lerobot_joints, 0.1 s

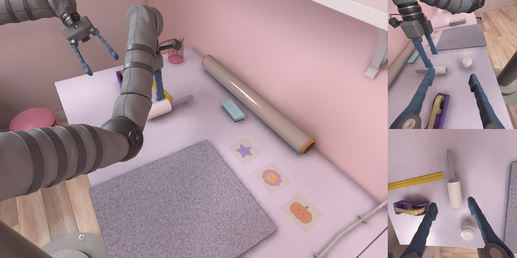R joints 52 4 -32 75 84 -139 108, 644 -74 136, 13 8 -99, -36 -93 -12, 82. L joints 63 40 -64 76 -84 88 -127, 579 107 196, -14 -82 -56, -86 38 -35, 92. Camera 152 -559 652, 58 36 -73, 57 -82 5
{"right_j1.pos": 52.2, "right_j2.pos": 4.0, "right_j3.pos": -31.9, "right_j4.pos": 74.7, "right_j5.pos": 84.1, "right_j6.pos": -139.5, "right_j7.pos": 108.4, "right_grip.pos": 66, "left_j1.pos": 63.0, "left_j2.pos": 39.8, "left_j3.pos": -63.8, "left_j4.pos": 75.5, "left_j5.pos": -83.9, "left_j6.pos": 88.4, "left_j7.pos": -126.7, "left_grip.pos": 74}

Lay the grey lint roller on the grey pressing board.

{"right_j1.pos": 55.4, "right_j2.pos": 3.0, "right_j3.pos": -30.0, "right_j4.pos": 61.1, "right_j5.pos": 79.9, "right_j6.pos": -130.0, "right_j7.pos": 96.4, "right_grip.pos": 66, "left_j1.pos": 63.0, "left_j2.pos": 39.9, "left_j3.pos": -63.8, "left_j4.pos": 75.6, "left_j5.pos": -83.9, "left_j6.pos": 88.4, "left_j7.pos": -126.7, "left_grip.pos": 74}
